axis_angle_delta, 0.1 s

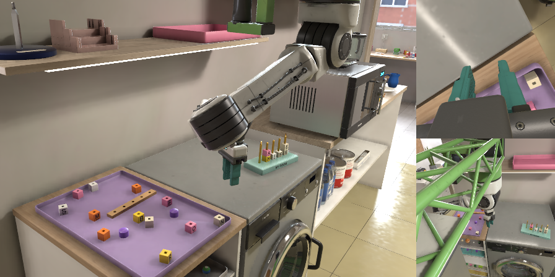R 545 66 99, 0 0 -100, -93 36 0, 33. Base. Camera -88 896 624, 62 -70 -35, -74 -67 3

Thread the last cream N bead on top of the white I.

position: -2.0 5.2 -1.0; rotation: 0.00 0.00 1.00 9.5
base: 0.0 0.0 0.0
